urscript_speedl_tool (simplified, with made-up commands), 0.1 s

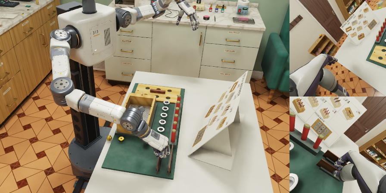R 80 890 825, 8 100 -1, 98 -8 -18, 2, tips 15 38 125, 24 55 126, 6 55 126, -10 40 66, -21 39 59. L 254 617 1590, 0 100 0, -78 0 62, 96, tips 15 12 123, 21 -106 124, 4 -106 125, -13 -107 122, -28 -104 102. Base. Camera 1810, 1 58 81, 100 -2 0

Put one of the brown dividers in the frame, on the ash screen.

right: speedl(in_tool([0.000, 0.010, -0.121, 0.00, 0.00, 0.00]), a=5)
right: rq_move(255)
right: set_thumb([0.000, 0.029, -0.016])
right: set_index([0.000, 0.000, 0.000])
right: set_middle([0.000, 0.038, -0.008])
right: set_ring([0.000, 0.000, 0.000])
right: set_little([0.000, 0.000, 0.000])
left: speedl(in_tool([0.000, 0.000, 0.000, 0.00, 0.00, 0.00]), a=5)
left: rq_move(0)
left: set_thumb([0.000, 0.000, 0.000])
left: set_index([0.000, 0.000, 0.000])
left: set_middle([0.000, 0.000, 0.000])
left: set_ring([0.000, 0.000, 0.000])
left: set_little([0.000, 0.000, 0.000])
set_base([0.000, 0.000, 0.00])
